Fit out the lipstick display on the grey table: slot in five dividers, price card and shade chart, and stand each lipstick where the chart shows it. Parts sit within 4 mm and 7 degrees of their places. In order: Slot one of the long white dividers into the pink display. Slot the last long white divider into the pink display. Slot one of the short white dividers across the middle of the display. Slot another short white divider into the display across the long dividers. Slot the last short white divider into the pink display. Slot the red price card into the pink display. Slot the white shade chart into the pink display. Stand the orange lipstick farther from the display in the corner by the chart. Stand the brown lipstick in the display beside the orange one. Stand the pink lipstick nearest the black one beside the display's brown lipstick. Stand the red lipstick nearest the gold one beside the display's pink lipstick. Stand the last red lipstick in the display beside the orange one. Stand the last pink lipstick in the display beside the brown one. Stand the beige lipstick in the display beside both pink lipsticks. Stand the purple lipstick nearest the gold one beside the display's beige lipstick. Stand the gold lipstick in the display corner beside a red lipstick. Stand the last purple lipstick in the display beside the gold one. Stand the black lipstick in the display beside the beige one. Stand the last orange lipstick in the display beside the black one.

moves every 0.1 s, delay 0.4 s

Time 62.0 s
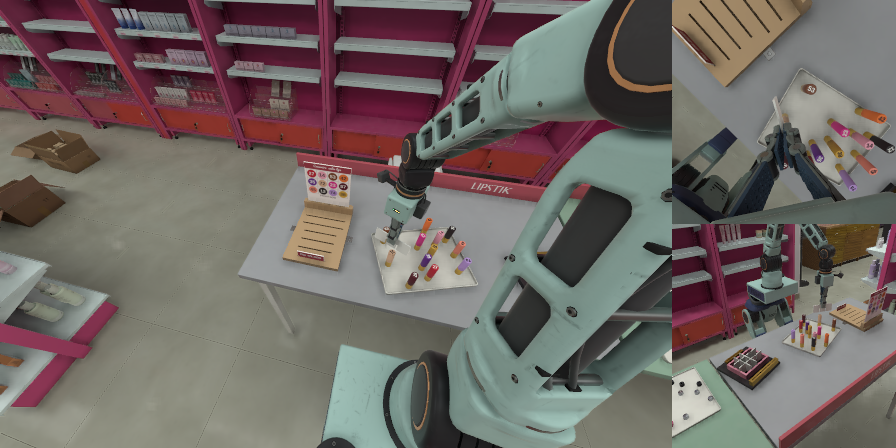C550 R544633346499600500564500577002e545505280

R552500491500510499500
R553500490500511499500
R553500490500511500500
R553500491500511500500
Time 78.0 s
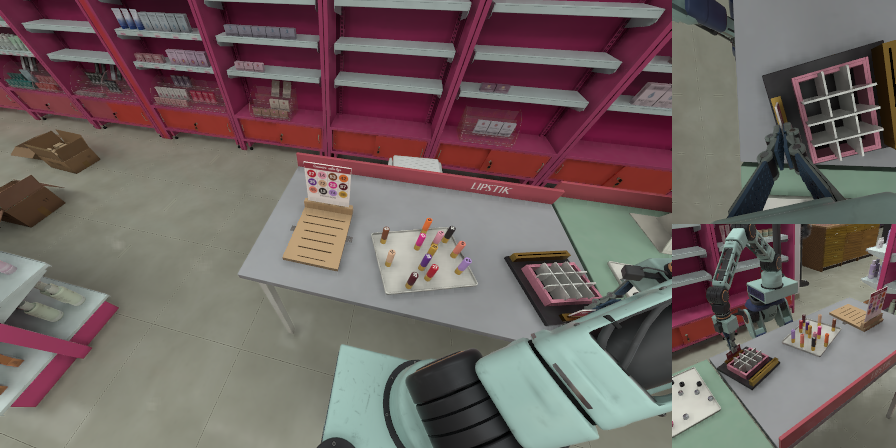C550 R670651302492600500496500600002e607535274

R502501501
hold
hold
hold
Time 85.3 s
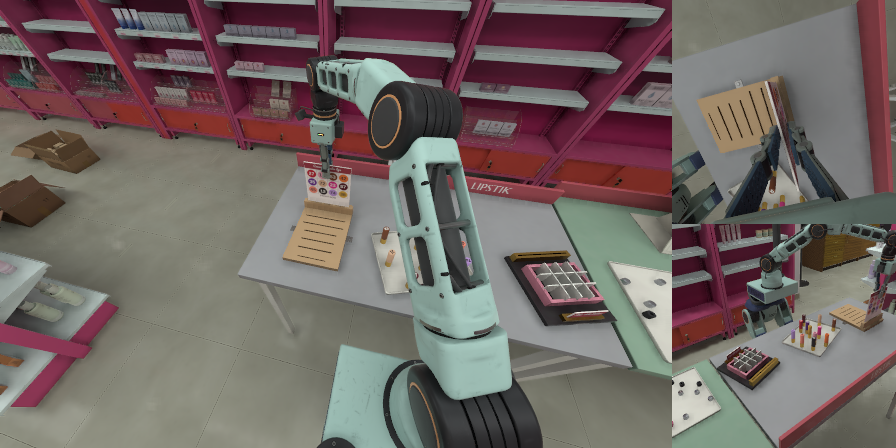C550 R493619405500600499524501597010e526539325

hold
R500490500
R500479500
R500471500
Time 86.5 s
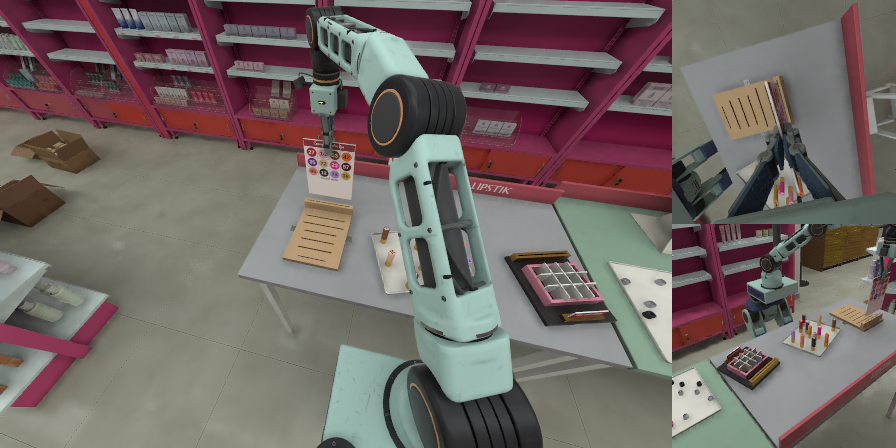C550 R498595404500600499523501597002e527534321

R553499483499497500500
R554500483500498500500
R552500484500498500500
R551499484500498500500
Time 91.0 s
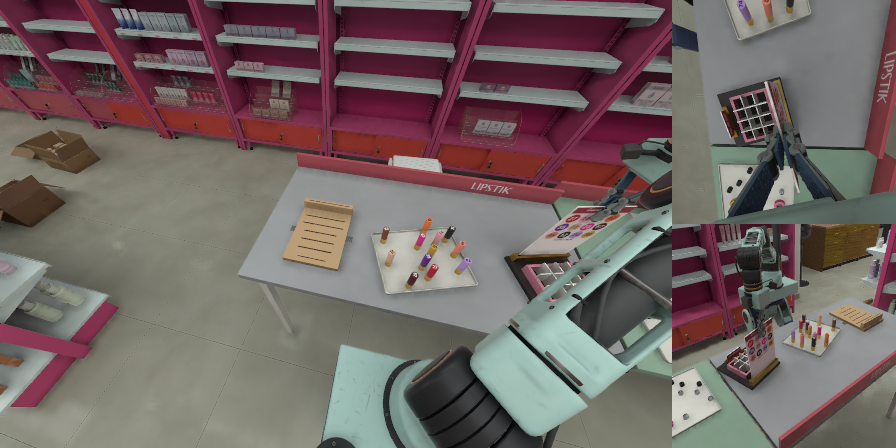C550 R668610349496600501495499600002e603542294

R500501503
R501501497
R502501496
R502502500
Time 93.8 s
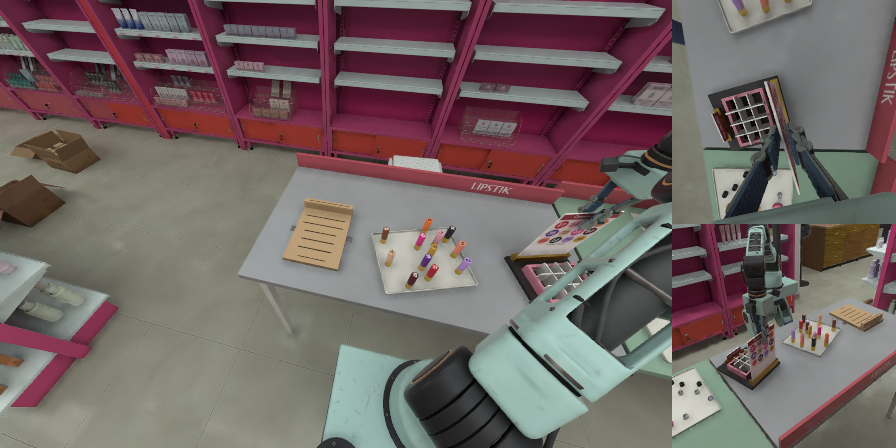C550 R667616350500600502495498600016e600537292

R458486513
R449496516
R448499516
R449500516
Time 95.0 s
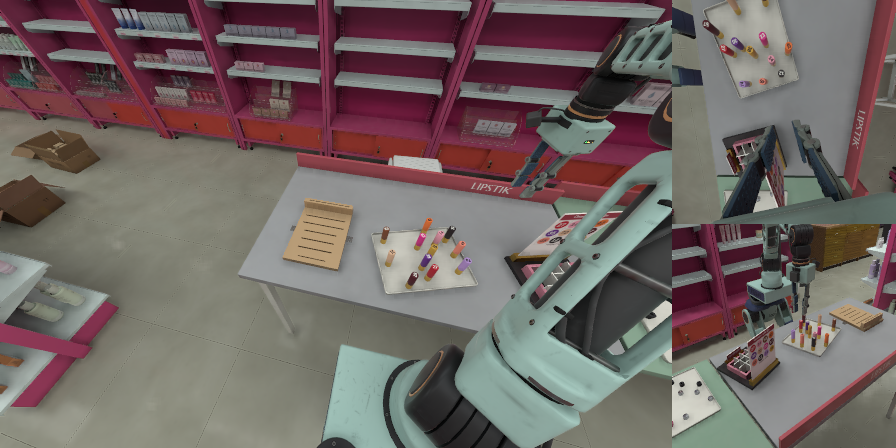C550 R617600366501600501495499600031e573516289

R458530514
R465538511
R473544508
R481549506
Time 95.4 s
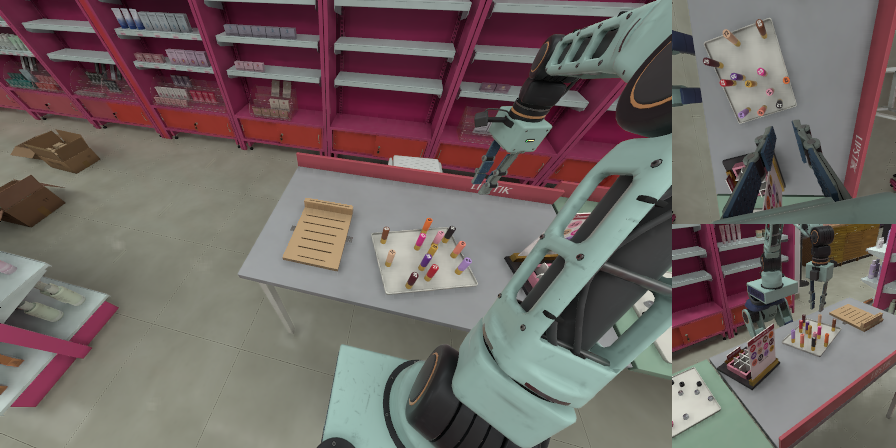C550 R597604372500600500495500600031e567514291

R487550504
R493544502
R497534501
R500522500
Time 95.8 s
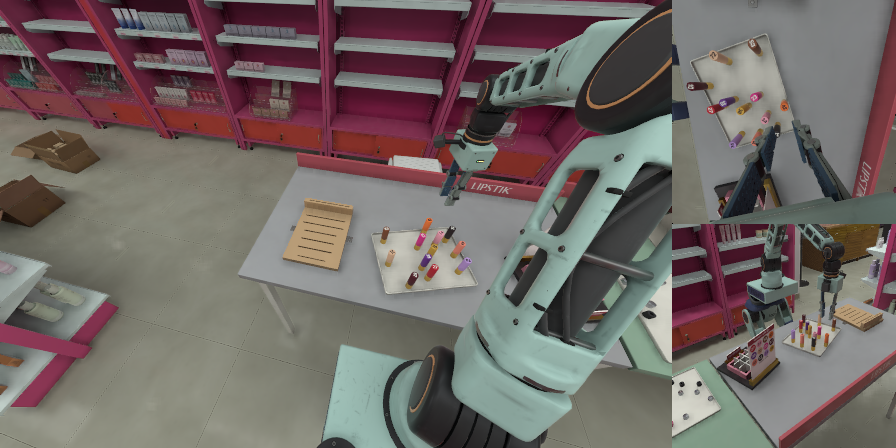C550 R583622376500600500495500600031e565516297

R501512500
R501505500
hold
hold
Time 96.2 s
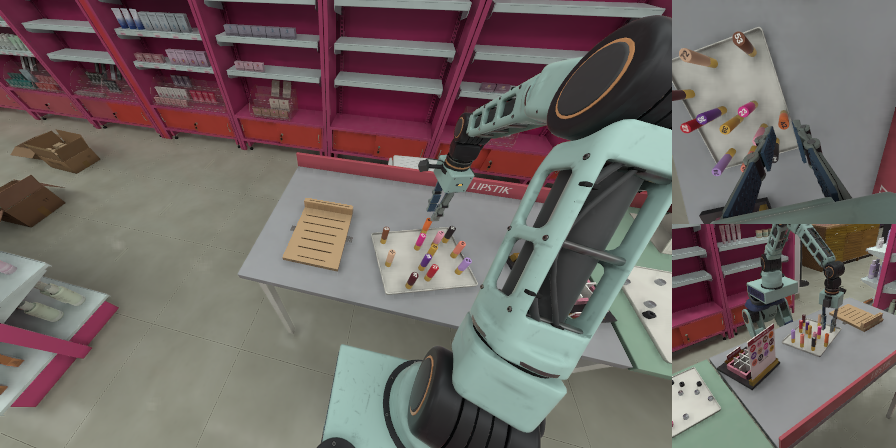C550 R580640377500600500495500600031e567522304

hold
R500508500
R500516500
R500519500
R500515501
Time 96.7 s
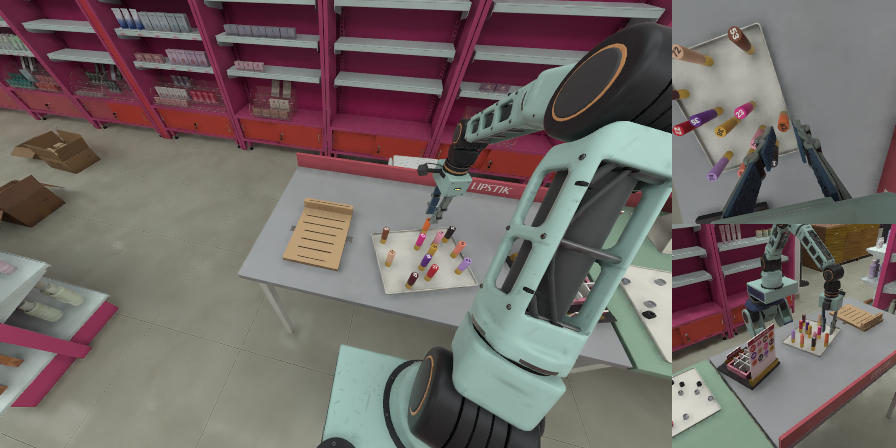C550 R581642377500600500495500600031e567523305

R500509500
hold
hold
R500499500500500500469
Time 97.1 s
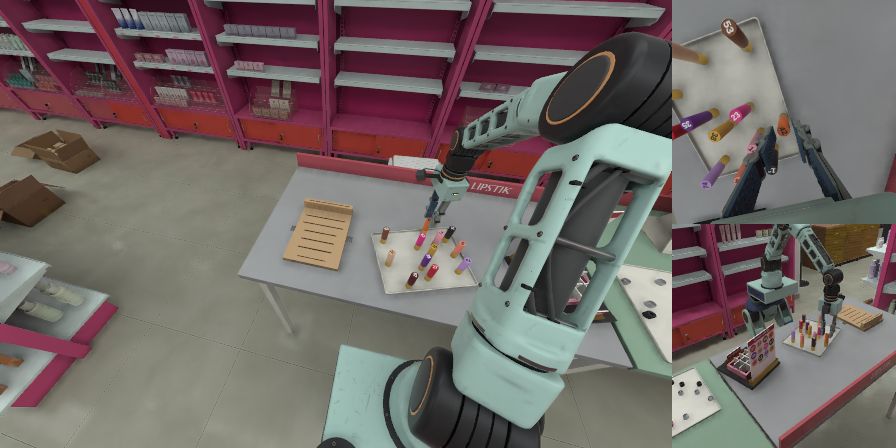C550 R581648377500600500495500600031e568526308

hold
hold
hold
hold
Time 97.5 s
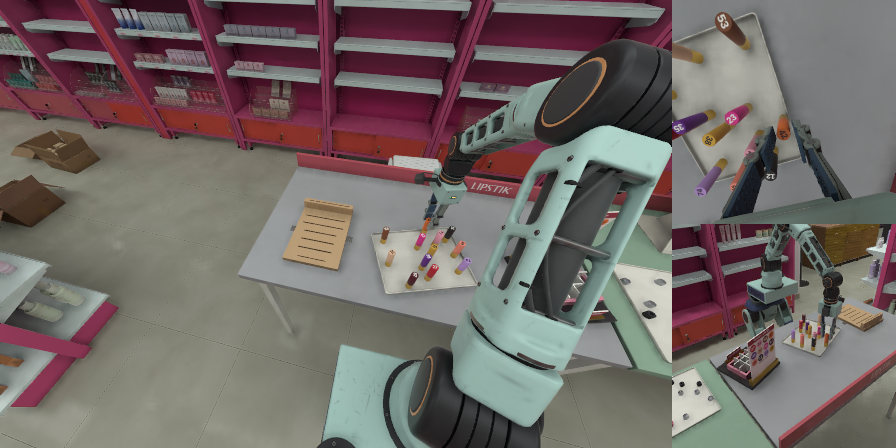C550 R581650377500600500495500600031e569526308

hold
hold
hold
R500491500
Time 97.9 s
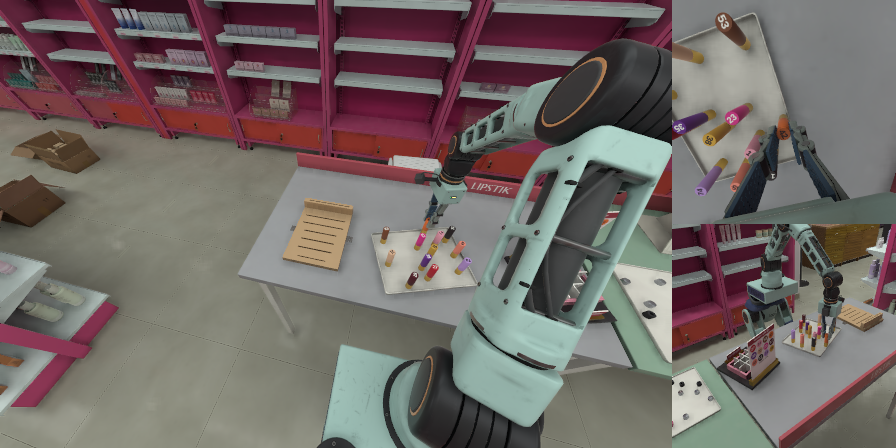C550 R581649377500600500495500600020e569526308

R501479500
R503465498
R506458494
R515457487
R524462480
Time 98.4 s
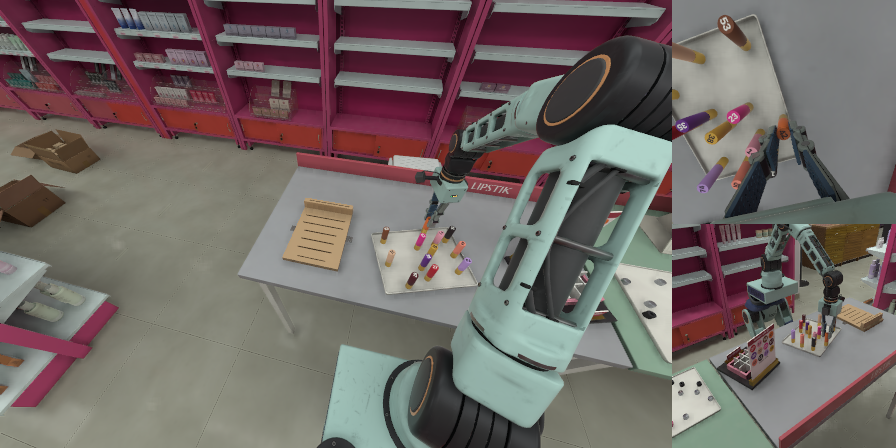C550 R581647377500600500495500600019e568526307

R532474473
R536485469
R539493467
R540498466
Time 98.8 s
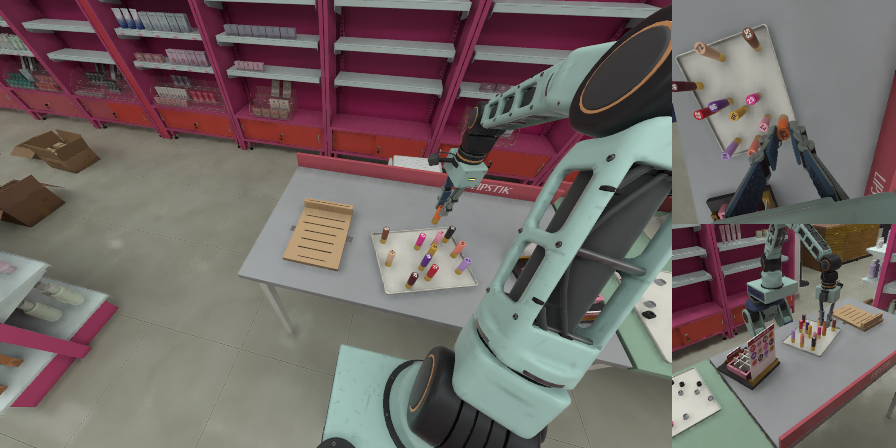C550 R586629373500600501495499600019e567518299

R541500466
R540500466499500499500
R539499467
R541499467
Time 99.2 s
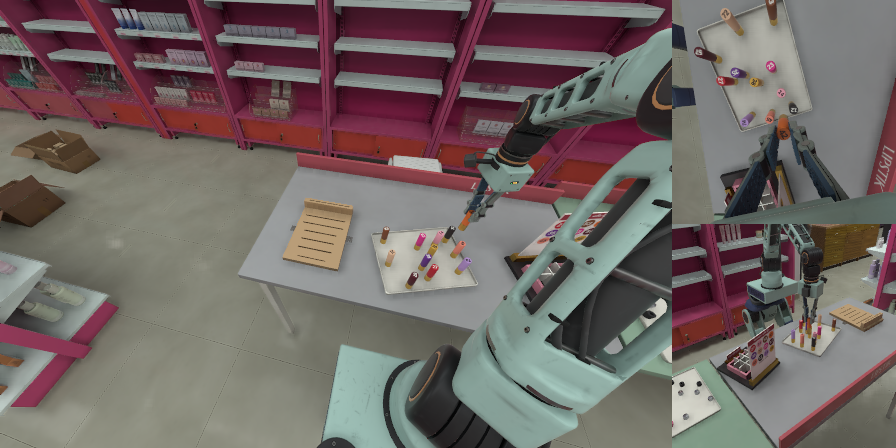C550 R601623360499600501495499600019e569513289

R543500470
R545500474
R547499481
R550499486
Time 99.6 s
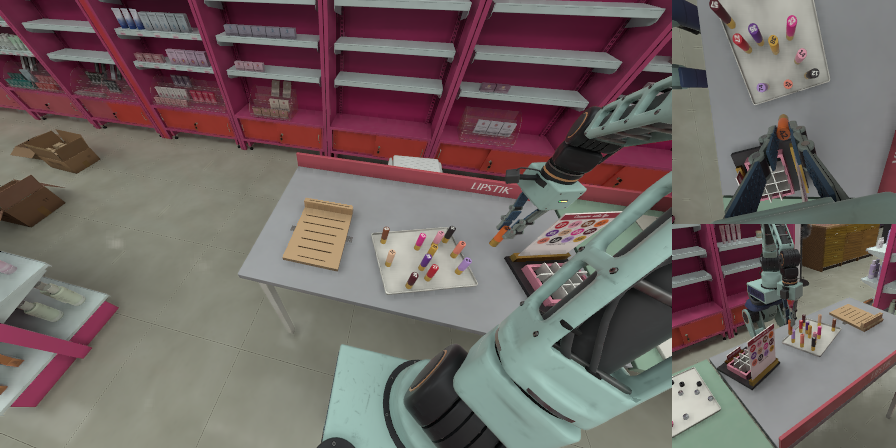C550 R619623345500600500495500600019e573512282

R550500493
R552500498
R551499501
R552500502
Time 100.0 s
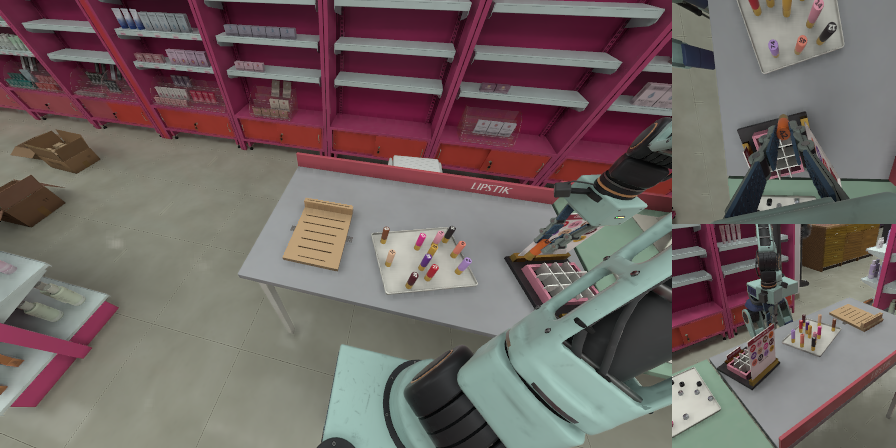C550 R642622334500600500495500600019e584517279

R551504503500500499500
R547509504
R535516503
R521520502
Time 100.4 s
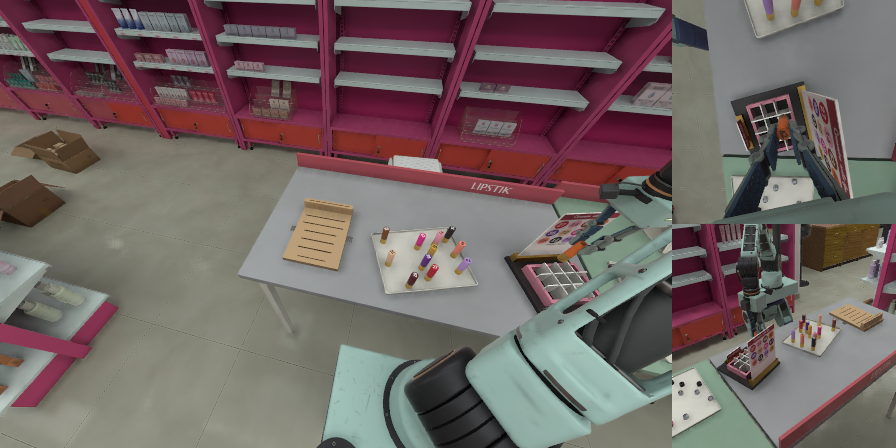C550 R665622334499600500495500600019e598529282

R510517501
R503510500
R500504500
R500501500
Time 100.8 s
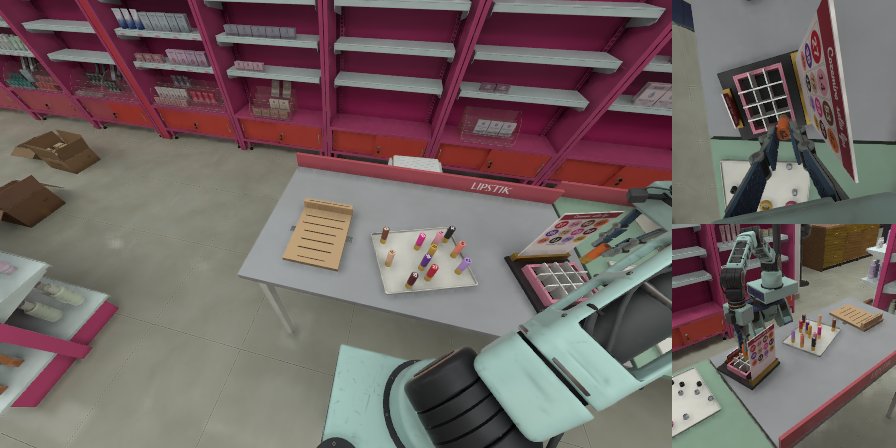C550 R679628334499600500495500600019e607542286

hold
hold
R500507500
R500514500
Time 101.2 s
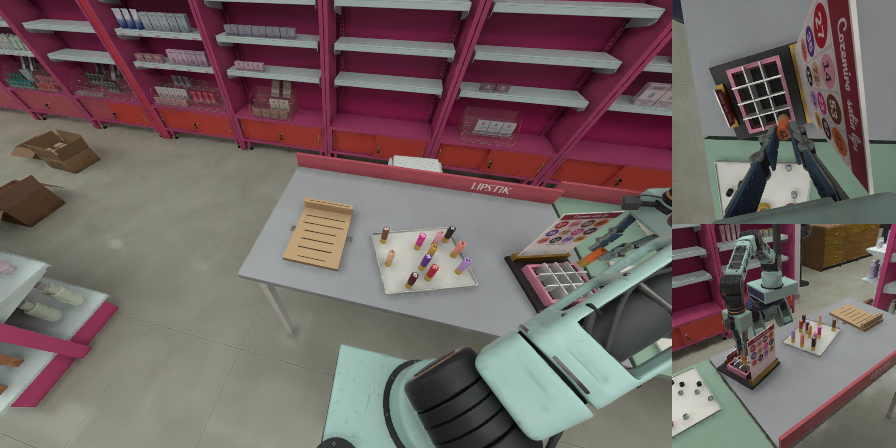C550 R681632335500600500495500600019e609545287

R500522500
R501526500
R501524500
R500519500
R500512500
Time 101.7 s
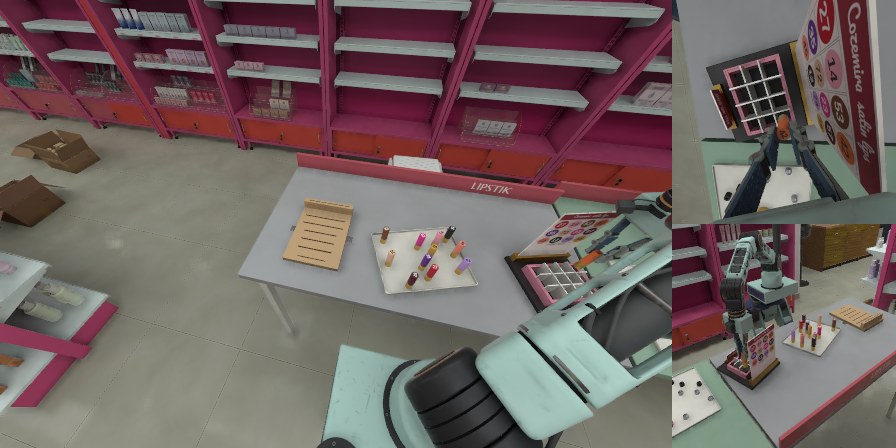C550 R681637335500600500495500600019e610547287

R500507500500500500511
R500503500
hold
hold
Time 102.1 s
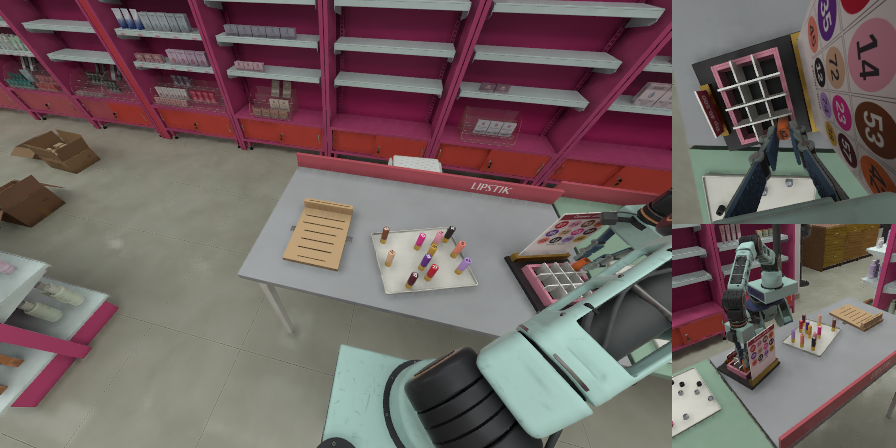C550 R681646335500600500495500600019e611550288

hold
hold
R500490500
R498479500
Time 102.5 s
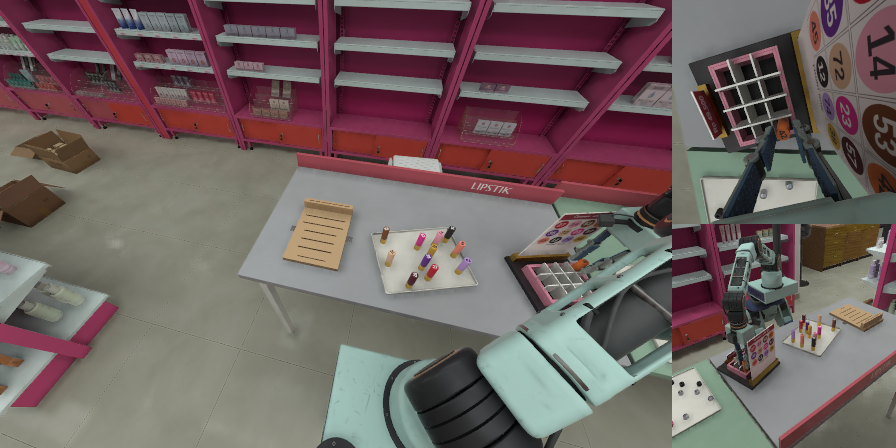C550 R681647335500600500495500600031e612550288

R488470499
R474469497e478464495
R460480496
R450494495
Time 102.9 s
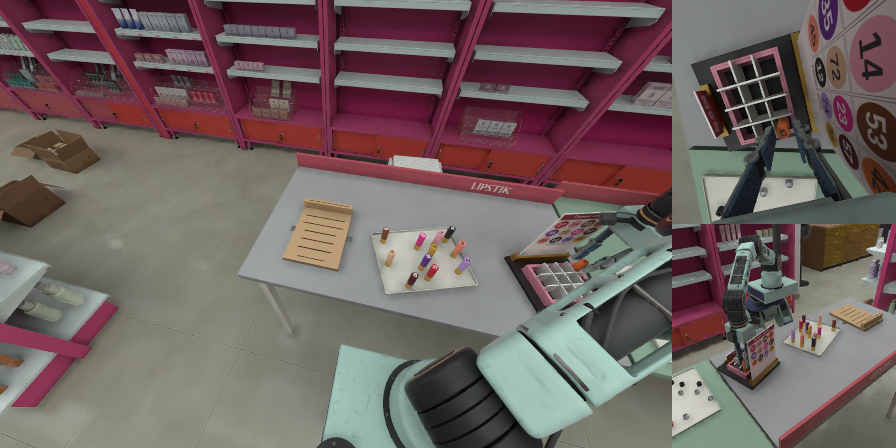C550 R681642335500600500495500600031e611548287

R446501494
R445501494
R444501496
R445501499
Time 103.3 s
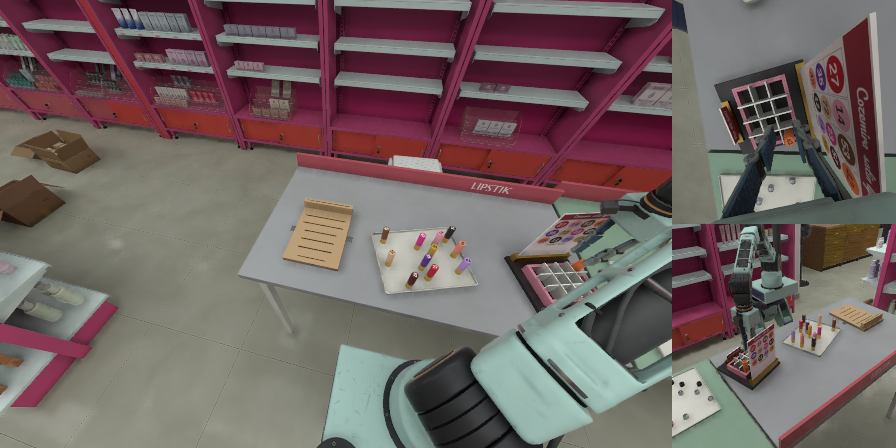C550 R668634333501600500495500600031e603535285

R445502504
R446501509500500501500
R447501513
R449501517
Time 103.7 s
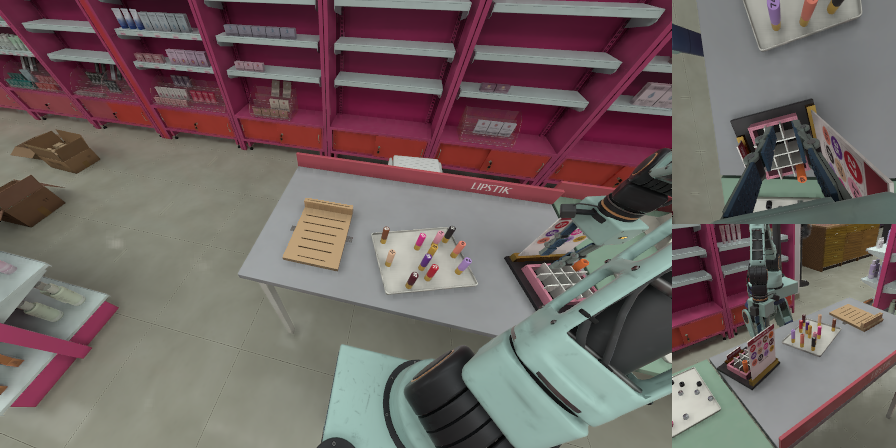C550 R644634332501600500495500600031e589521281

R449501520
R449501521
R449501520
R449501521
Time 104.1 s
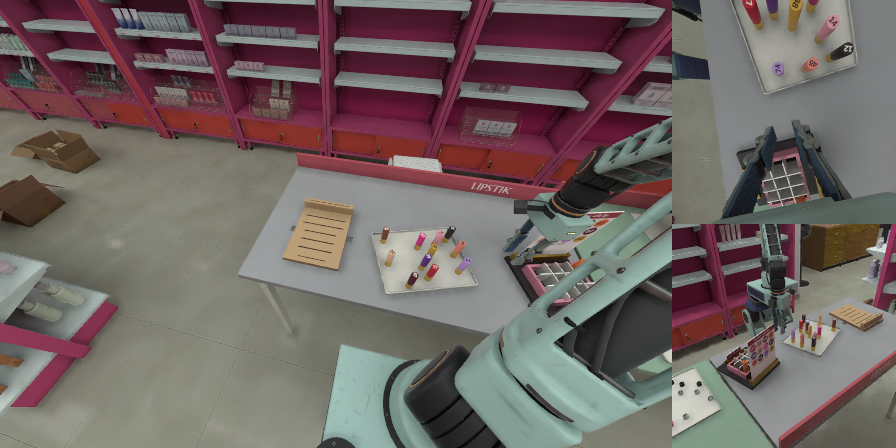C550 R620635336501600500495500600031e576513280

R450501521
R450501522
R450501521
R449501521
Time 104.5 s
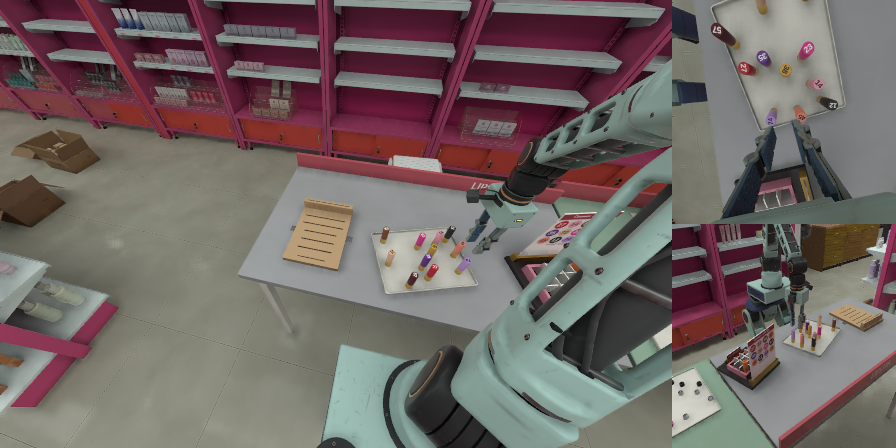C550 R598635345501600500495500600031e568510283

R449501521
R449501521
R449501522
R452502520
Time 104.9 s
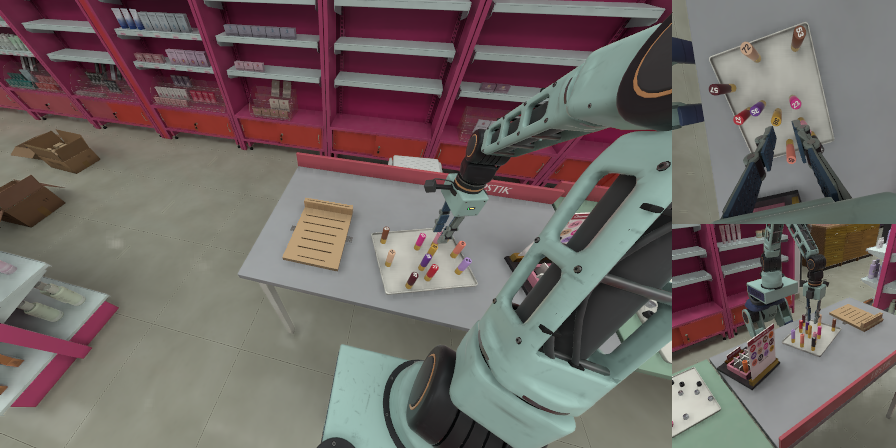C550 R573636355501600500495500600031e559510288

R460508516
R471513512501500501500
R485512507
R494510502
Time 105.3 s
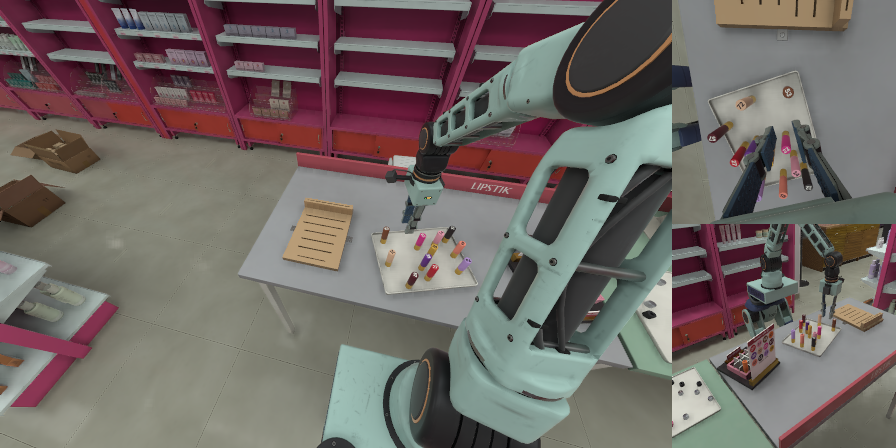C550 R553636364501600500495500600031e554512294

hold
R500502500
hold
hold
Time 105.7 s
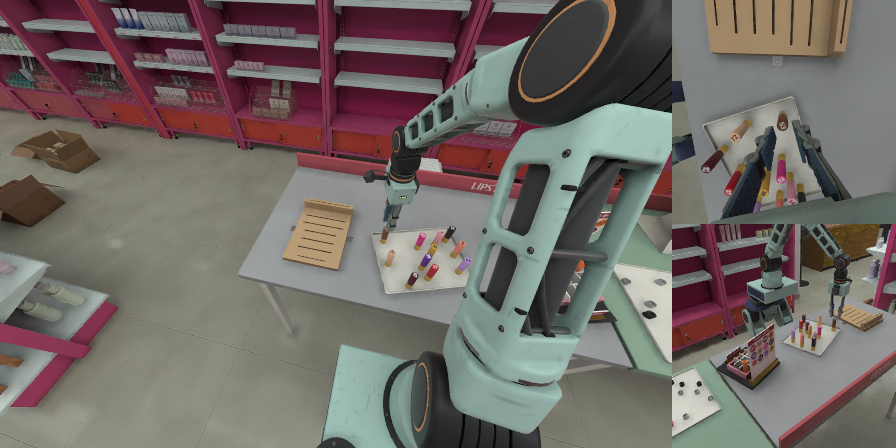C550 R542641368500600500495500600031e551515301

R501507499
R501515499
R501519499
R501516499
R501509499
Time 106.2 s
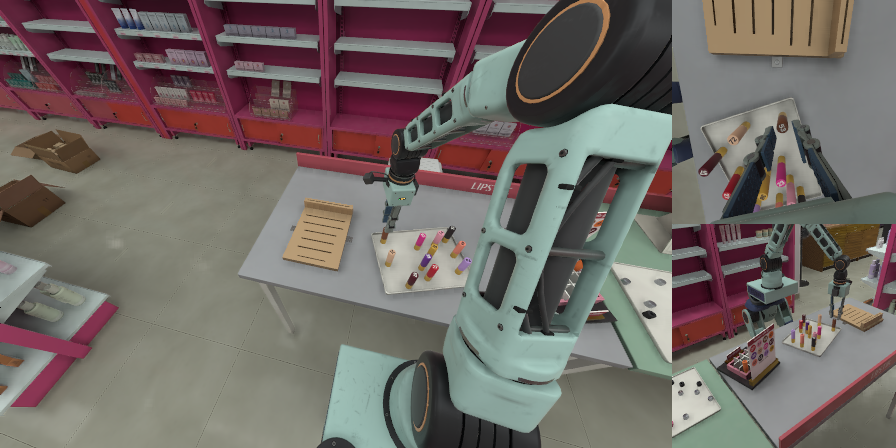C550 R542642368500600500495500600031e551515301

hold
hold
R500500500500500500469
hold
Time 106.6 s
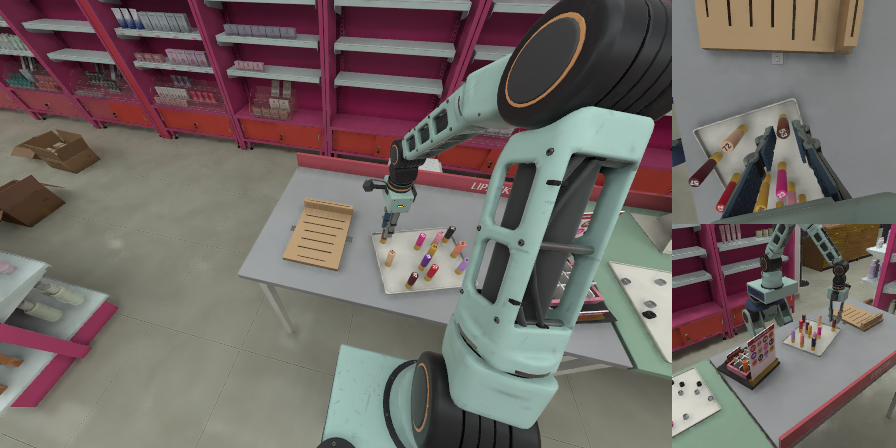C550 R543649367500600500495500600031e552518304

hold
hold
hold
hold
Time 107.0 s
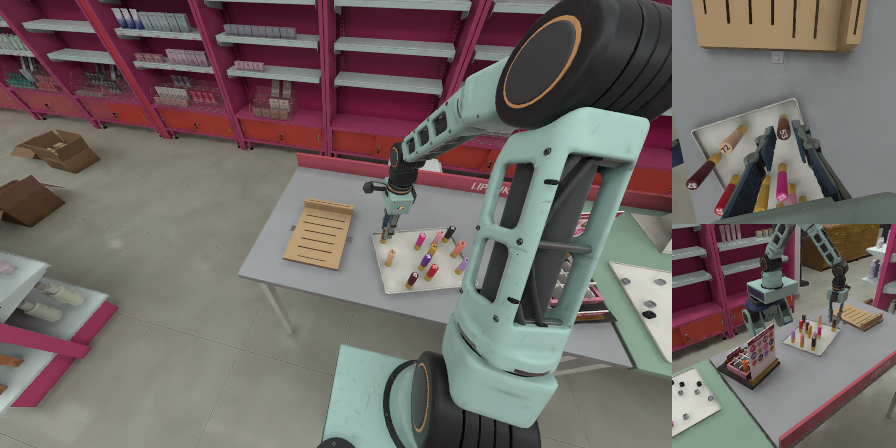C550 R543650367500600500495500600023e552518305

hold
hold
R500489500
R501477500
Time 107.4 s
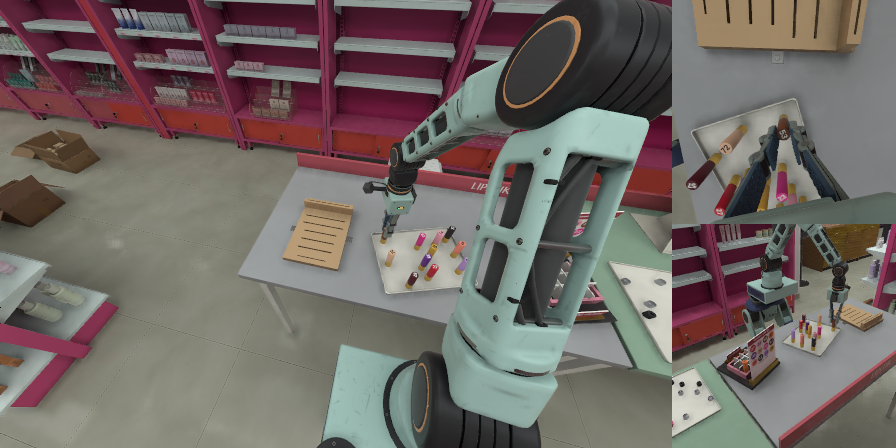C550 R543650367500600500495500600019e552518305

R505463498
R510455496
R521455491
R533464486
R543476483
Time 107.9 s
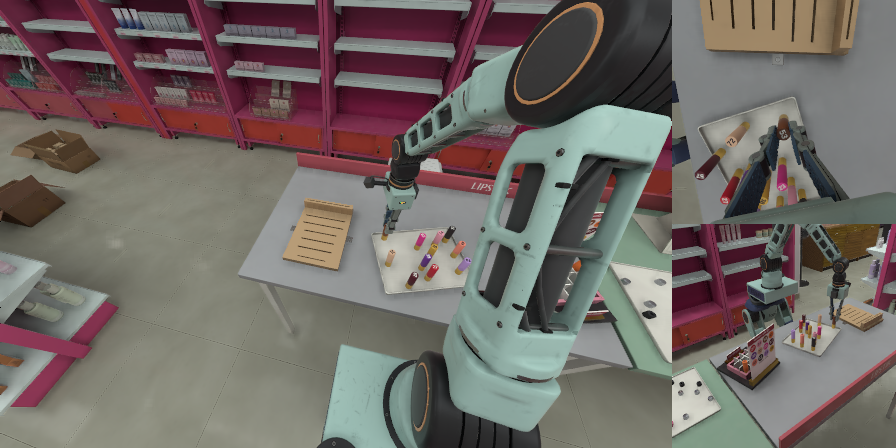C550 R544640367500600500495500600019e551514299

R548488480
R551496479
R551499479
R551499480
